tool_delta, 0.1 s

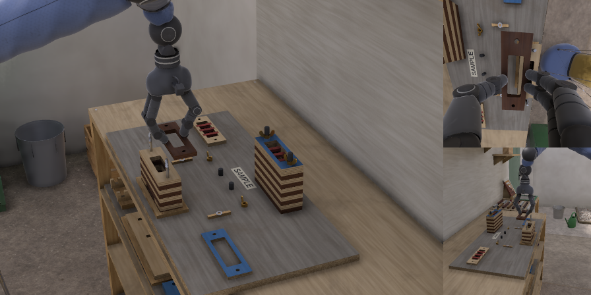R -145 819 1637, 0 100 0, -94 0 -34, 33, tips 0 -31 177, 15 25 178, -15 25 179. Base. Camera 1025, -1 47 88, 100 3 0

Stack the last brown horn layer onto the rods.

R491525501500500500485t500528489i500479493m500478492
